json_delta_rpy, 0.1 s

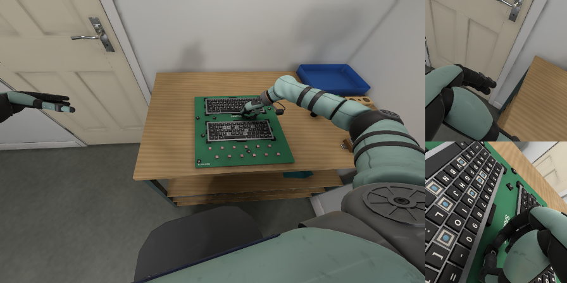R 535 -318 832, 0 0 -100, 40 91 0, 5, tips 15 26 90, 16 50 91, 5 37 58. L 465 240 1102, 27 -78 -57, -79 -52 33, 81, tips 13 10 103, 18 -89 104, 3 -89 105. Camera 128 -20 1359, 51 -16 -84, -26 -97 3

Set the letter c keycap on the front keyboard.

{"right": {"position": {"x": -0.1, "y": -0.5, "z": 3.9}, "grip": 0.00}}
